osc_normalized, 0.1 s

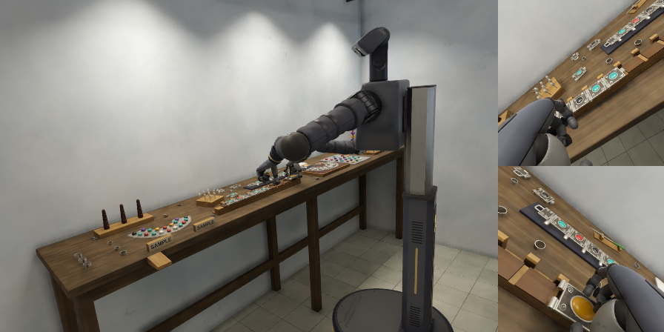R 532 -138 37, 2 1 -100, 97 -23 2, 23, tips 17 20 107, 17 73 108, 7 45 62, -10 42 56, -22 42 51. L 471 229 108, 0 0 -100, -98 20 0, 28, tips 16 -17 107, 16 -77 108, 6 -44 74, -10 -40 66, -21 -39 60. Base. Camera -256 1448 521, 55 -81 -22, -83 -54 -9

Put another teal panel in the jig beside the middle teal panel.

[-0.004, 0.000, -0.011, 0.000, 0.000, 0.000, 0.83, 0.000, 0.000, 0.000, 0.000, 0.000, 0.000, 0.000, 0.000, 0.000, 0.000, 0.000, 0.000, 0.000, 0.000, 0.000, 0.000, 0.000, 0.000, 0.000, 0.000, 0.000, 0.41, 0.000, 0.000, 0.000, 0.000, 0.000, 0.000, 0.000, 0.000, 0.000, 0.000, 0.000, 0.000, 0.000, 0.000, 0.000, 0.000, 0.000, 0.000]
